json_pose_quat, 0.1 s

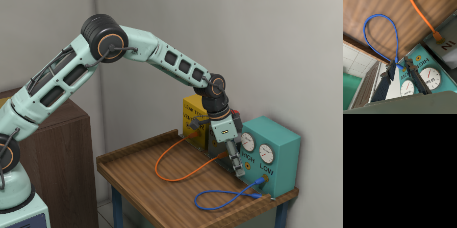R 670 -153 104, 28 -19 -94, 56 83 0, 30. Base. Camera -257 -1127 999, 51 72 -48, 82 -58 0
{"arm": {"position": [0.670, -0.153, 0.104], "rotation": [0.163, 0.287, 0.943, -0.051], "gripper": 0.030}, "base": [0.000, 0.000, 0.000]}

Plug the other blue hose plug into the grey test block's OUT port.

{"arm": {"position": [0.668, -0.153, 0.076], "rotation": [0.160, 0.364, 0.915, -0.065]}}
